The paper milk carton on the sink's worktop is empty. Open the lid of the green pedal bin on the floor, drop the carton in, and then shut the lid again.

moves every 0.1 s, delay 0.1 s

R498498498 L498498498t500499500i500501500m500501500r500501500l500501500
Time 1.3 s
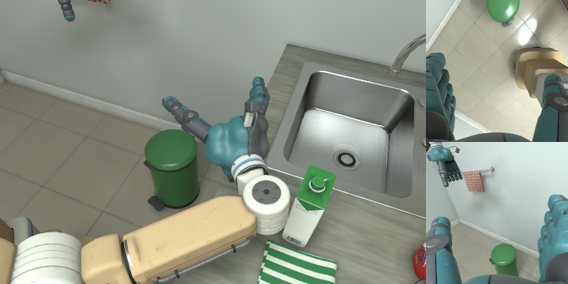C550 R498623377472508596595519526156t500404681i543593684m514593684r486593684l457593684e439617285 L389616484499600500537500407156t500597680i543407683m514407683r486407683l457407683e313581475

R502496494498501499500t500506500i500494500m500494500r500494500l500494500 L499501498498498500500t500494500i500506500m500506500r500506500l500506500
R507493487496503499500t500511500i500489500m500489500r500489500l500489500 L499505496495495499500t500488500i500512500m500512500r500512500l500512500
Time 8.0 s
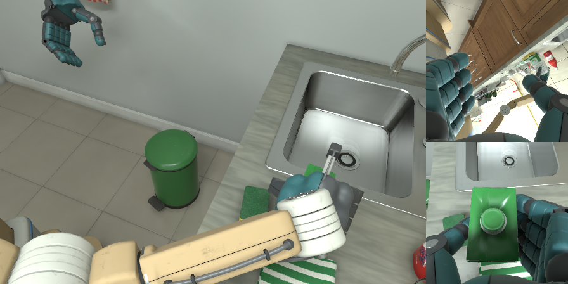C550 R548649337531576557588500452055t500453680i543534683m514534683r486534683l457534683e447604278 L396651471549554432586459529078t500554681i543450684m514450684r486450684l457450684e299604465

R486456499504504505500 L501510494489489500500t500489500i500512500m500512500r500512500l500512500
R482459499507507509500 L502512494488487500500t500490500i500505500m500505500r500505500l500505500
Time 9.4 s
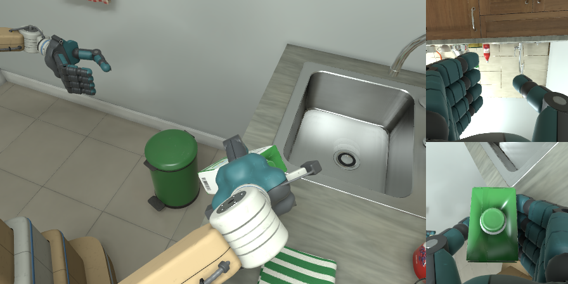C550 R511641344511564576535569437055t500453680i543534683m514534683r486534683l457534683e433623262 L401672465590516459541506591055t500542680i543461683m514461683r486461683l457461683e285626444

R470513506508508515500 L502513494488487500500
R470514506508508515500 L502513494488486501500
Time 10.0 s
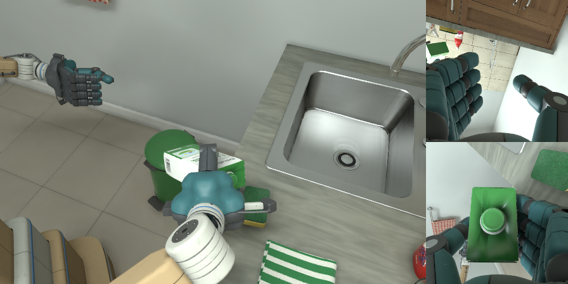C550 R492652349507553585498585447055t500453680i543534683m514534683r486534683l457534683e417636258 L403681462598509483513533593055t500542680i543461683m514461683r486461683l457461683e281635430

R468515506508508516500 L503511495487487501500
R468515506508508515500 L502512495487487501500
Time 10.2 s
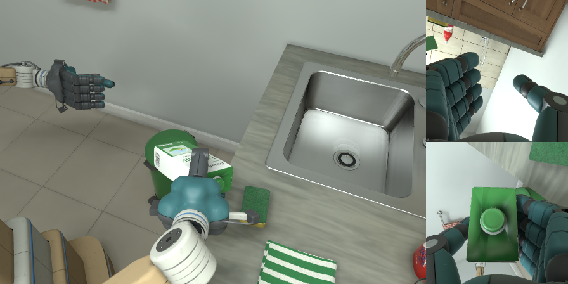C550 R485655351507548587485587453055t500453680i543534683m514534683r486534683l457534683e410641258 L404684462599508492504543590055t500542680i543461683m514461683r486461683l457461683e281637425

R468516505508508515500 L502512494487486500500
R469515505508507515500 L502511494487486500500
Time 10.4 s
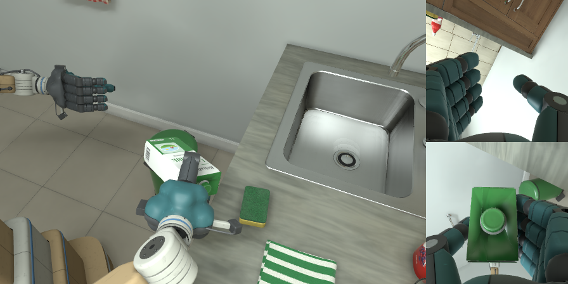C550 R478659353507544590472587460055t500453680i543534683m514534683r486534683l457534683e402645258 L405687461600508502494551586055t500542680i543461683m514461683r486461683l457461683e280640420

R469515505508507515500 L502511493487487501500
R469514505508508515500 L502511493487488501500
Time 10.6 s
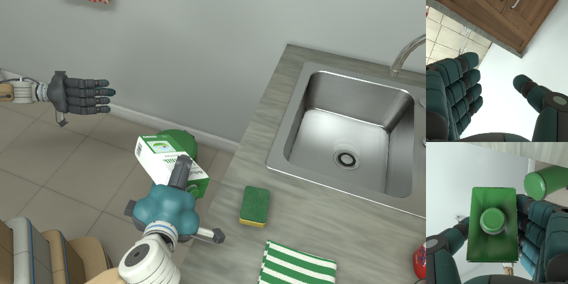C550 R472662354508539592460586467055t500453680i543534683m514534683r486534683l457534683e395648259 L405690460599509510486560579055t500542680i543461683m514461683r486461683l457461683e280642414

R468515505508508515500 L503511493487487501500
R469514505507507515500 L503511493487487501500
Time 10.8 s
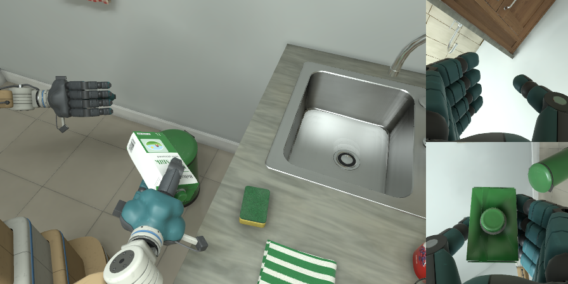C550 R465665356510535593449582474055t500453680i543534683m514534683r486534683l457534683e386651260 L406692459597512519478567571055t500542680i543461683m514461683r486461683l457461683e281644409

R469514504507508516500 L502511493487487501500
R470514504507508516500 L502511493486488501500
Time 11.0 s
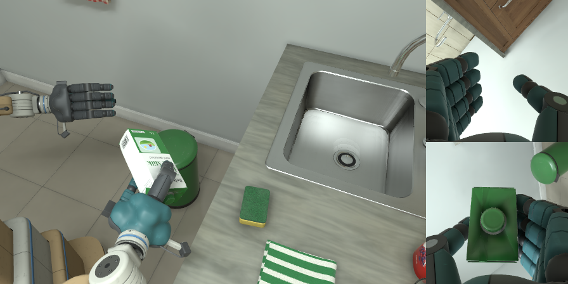C550 R459669357512531594438577482055t500453680i543534683m514534683r486534683l457534683e377653262 L406695458595515527471573561055t500542680i543461683m514461683r486461683l457461683e282646403

R470513504507508515500 L503510493486488501500
R473510504507507513500 L503509494486488502500
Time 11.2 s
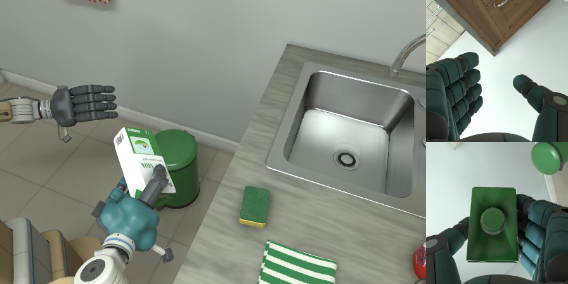C550 R452671358514528595429570490055t500453680i543534683m514534683r486534683l457534683e368655265 L407698456592519534466579550055t500542680i543461683m514461683r486461683l457461683e283647398

R479508502506506511500 L503508495486488502500
R487505501504504508500 L503507496486488502500
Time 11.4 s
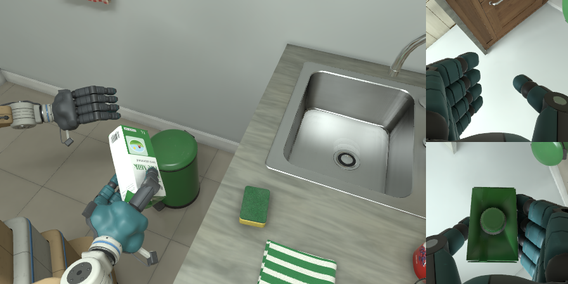C550 R449673359516525595425566495055t500453680i543534683m514534683r486534683l457534683e361655267 L407699456590523538461582541055t500542680i543461683m514461683r486461683l457461683e284648394

R494501500 L504507496486488502500
L504506496486489502500
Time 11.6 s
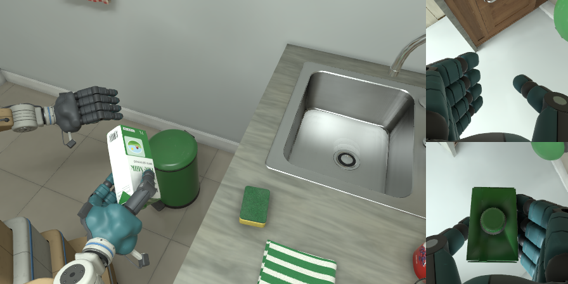C550 R448673359517525595423564498055t500453680i543534683m514534683r486534683l457534683e359655268 L408702455584530544456586525055t500542680i543461683m514461683r486461683l457461683e286649390

L503507494486489503500
R499499498 L503506492486490503500
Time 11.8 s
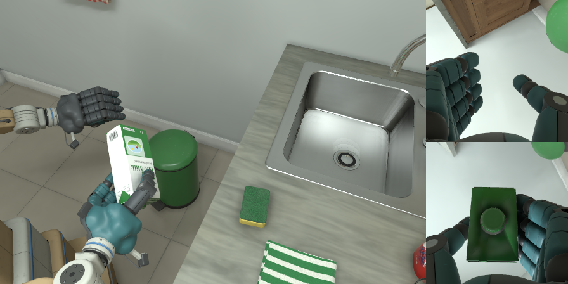C550 R448673359517525595423564497055t500453680i543534683m514534683r486534683l457534683e359655268 L409704454580537547452587512055t500542680i543461683m514461683r486461683l457461683e288650387

L503505492487492502500
L502503493489494502500
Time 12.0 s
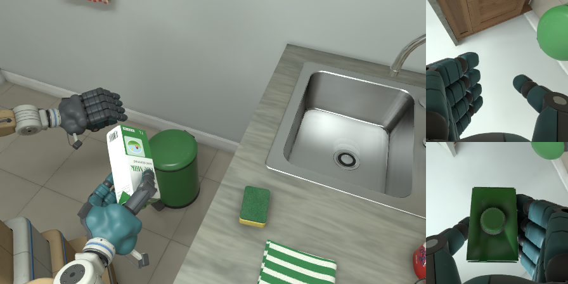C550 R448674359517525595423564497055t500453680i543534683m514534683r486534683l457534683e359655268 L410705453577541548451587504055t500542680i543461683m514461683r486461683l457461683e290651384

L501502494491495502500
L501501495495497501500
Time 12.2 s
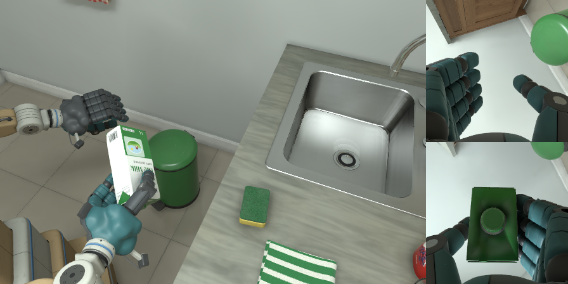C550 R448674359517525595423564497055t500453680i543534683m514534683r486534683l457534683e359655268 L410706452575546548450586495055t500542680i543461683m514461683r486461683l457461683e292651383

L500500497498499500500
hold
